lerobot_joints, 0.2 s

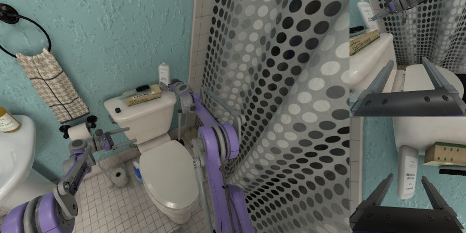R joints 19 44 102 65 18 -65, 788 -400 892, 95 -5 -31, 5 100 0, 80. L joints -2 48 119 76 81 81, 581 -71 795, 9 -96 -26, -100 -9 0, 80. Torso joints 190. Camera 33 -38 1467, 60 -32 -73, -47 -88 0
{"right_j1.pos": 19.0, "right_j2.pos": 44.1, "right_j3.pos": 102.2, "right_j4.pos": 64.8, "right_j5.pos": 17.6, "right_j6.pos": -65.3, "right_grip.pos": 100, "left_j1.pos": -1.8, "left_j2.pos": 48.3, "left_j3.pos": 119.4, "left_j4.pos": 75.8, "left_j5.pos": 80.6, "left_j6.pos": 81.2, "left_grip.pos": 100, "t1.pos": 190.3}

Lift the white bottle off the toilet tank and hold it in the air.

{"right_j1.pos": 18.6, "right_j2.pos": 47.2, "right_j3.pos": 99.9, "right_j4.pos": 64.2, "right_j5.pos": 17.2, "right_j6.pos": -64.7, "right_grip.pos": 100, "left_j1.pos": -1.8, "left_j2.pos": 48.3, "left_j3.pos": 119.3, "left_j4.pos": 75.8, "left_j5.pos": 80.6, "left_j6.pos": 81.2, "left_grip.pos": 100, "t1.pos": 190.3}
